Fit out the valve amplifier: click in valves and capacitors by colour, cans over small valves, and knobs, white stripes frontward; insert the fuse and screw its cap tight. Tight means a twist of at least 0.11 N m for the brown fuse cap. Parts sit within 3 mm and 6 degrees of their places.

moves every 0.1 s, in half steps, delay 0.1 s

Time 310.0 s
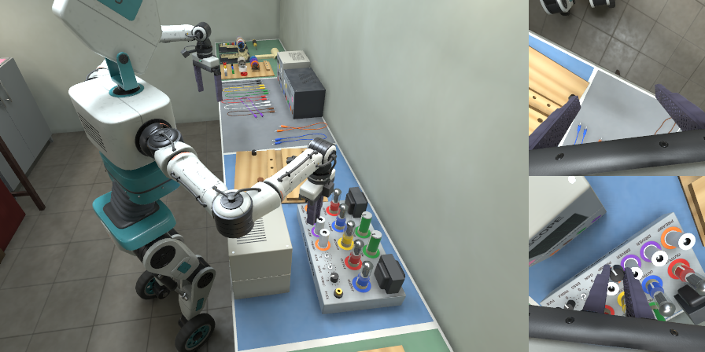C540 R538692420500600501560499580023e482630370 L439662581500600500431500572128e365602590

R533504406498504500500
R528516417498504499500
R525528432
R520544452
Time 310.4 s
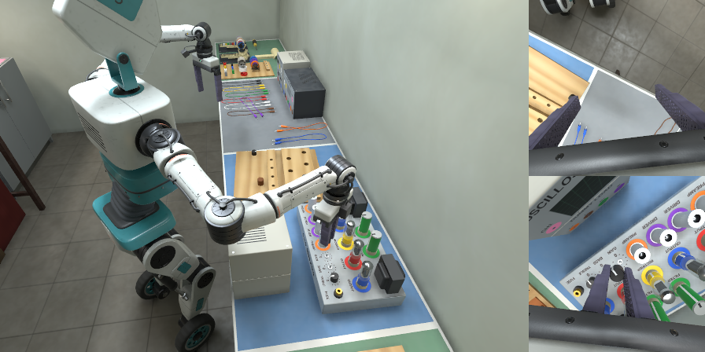C540 R545692402500600501562500578023e478631368 L439662581500600500431500572128e365602590

R512554471
R505552486
R501544498
R500526500
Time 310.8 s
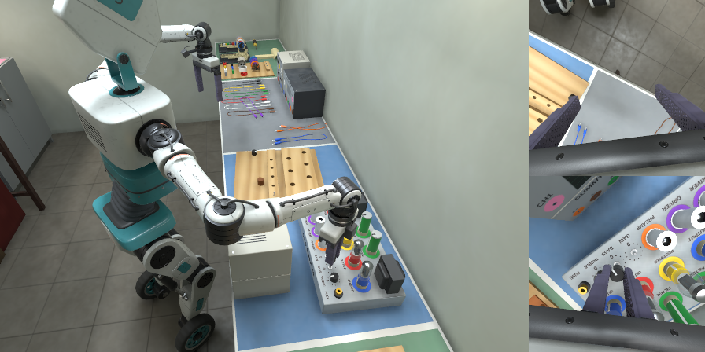C540 R549704393500600500562500578023e478631367 L439662581500600500431500572128e365602590

R500508500
hold
hold
R500504502500502500500
R500510502500504500500
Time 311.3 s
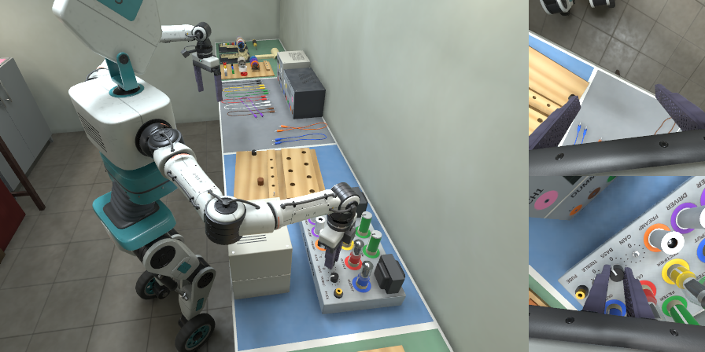C540 R549707393500600500562500578023e478630368 L439662581500600500431500572128e365602590

R500512500
R500512500
R500510500
R500510500
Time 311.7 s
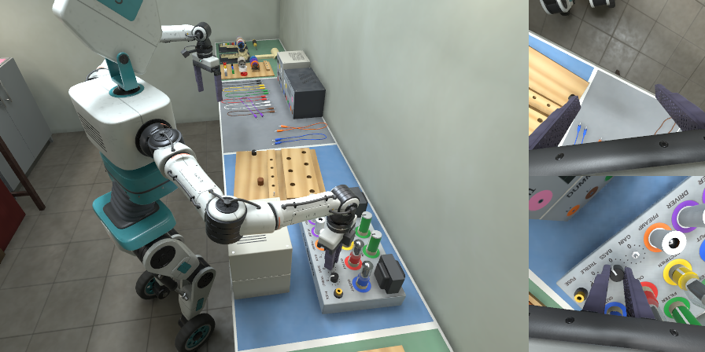C540 R549709393500600500564500577023e479630368 L439662581500600500431500572128e365602590

hold
hold
hold
R500510500
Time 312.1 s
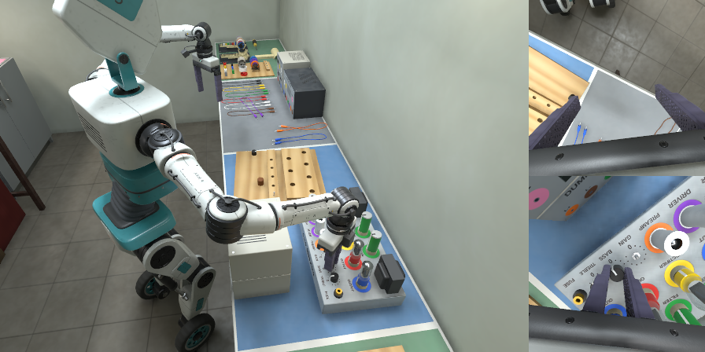C540 R549711393500600500564500577023e479630368 L439662581500600500431500572128e365602590

R500518500
R500522500
R500526500
R500528500
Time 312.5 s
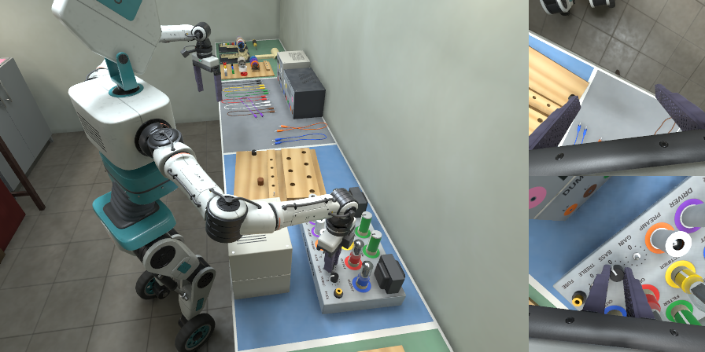C540 R549712393501600500564499577023e479630368 L439661581500600500431500572128e365602590

hold
R500526500
hold
R500524500
R500510500
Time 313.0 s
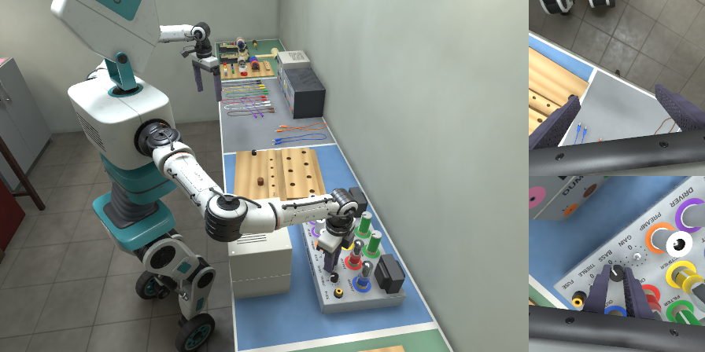C540 R549712393501600500564500577023e479630368 L439662581500600500431500572128e365602590

R500498500e493508497
R500496502
hold
hold
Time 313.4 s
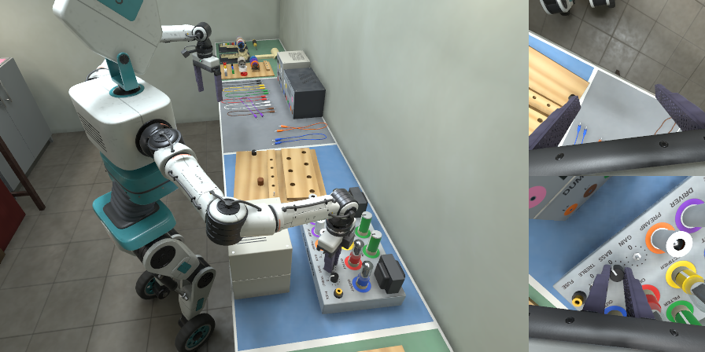C540 R549712393501600500564500577023e479631368 L439662581500600500431500572128e365602590

hold
R500494500500500500510
R500494500500500500508
hold
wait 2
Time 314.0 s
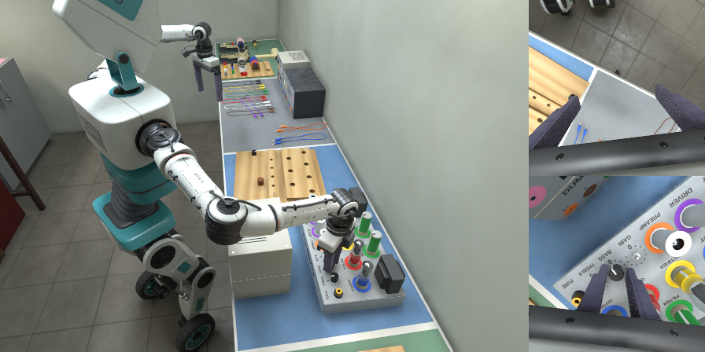C540 R549712393501600500564499577031e479631368 L439661581500600500431500572128e365602590

R500502500
R500500500
R498480500
R498460500
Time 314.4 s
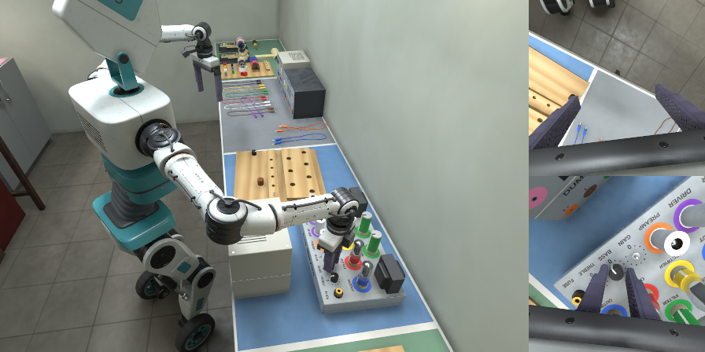C540 R549711393501600500564500577031e479631368 L439662581500600500431500572128e365602590

R496446507
R492442520500498502500
R486448538500492502500
R480460556500484500503
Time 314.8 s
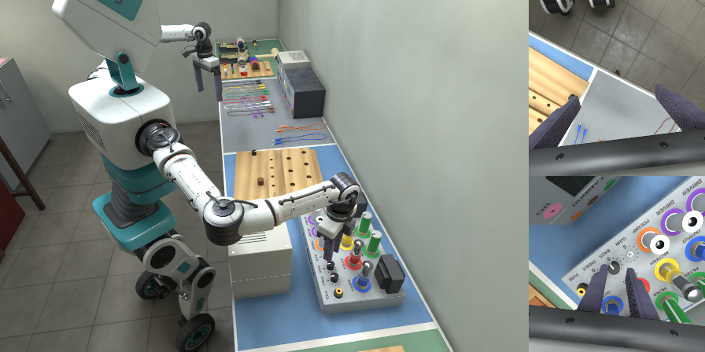C540 R548699396500600500563500578031e478631367 L439662581500600500431500572128e365602590

R472474574500476500500
R467486588500472500500
R465496597500468502500
R462504601500466502500
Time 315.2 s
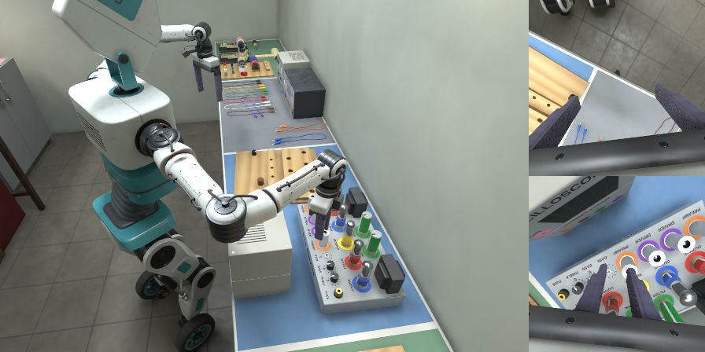C540 R542694410501600500550500587034e479630368 L439662581500600500431500572128e365602590

R462508601500464502500
R462510601500464500503
R462510601502464500500
R464510601502466501500
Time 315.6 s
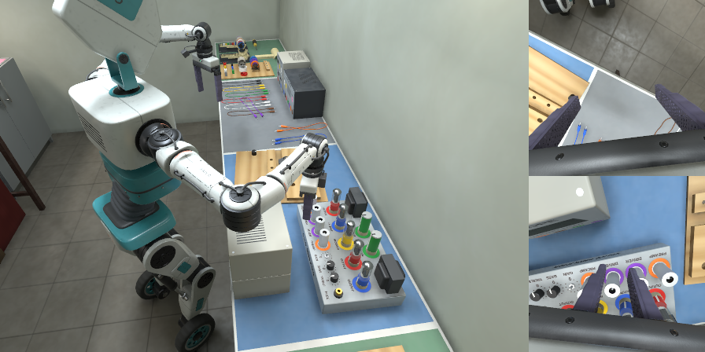C540 R533696435501600499522500598037e487628374 L439662581500600501431500572128e365602590

R464508601502466501500
R462510601500466500500e546486557 Le500500500
R462510601500464500500
R464508601502464500500
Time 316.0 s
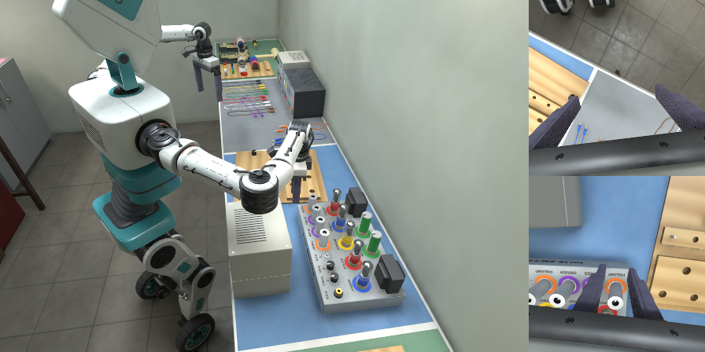C540 R525698457501600499496501600037e497626386 L439662581500600501431500572128e365602590

R462510599502466501500
R464510599502466501500
R464510601500466500500
R464510601500464500500e529490598
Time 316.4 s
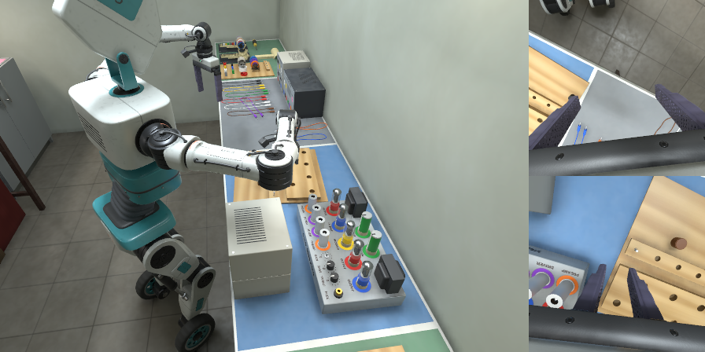C540 R517700479500600500470500595037e506624403 L439662581500600501431500572128e365602590

R464508601502464500500
R464508601502466500500
R462510601502466501500
R462510601502466501500
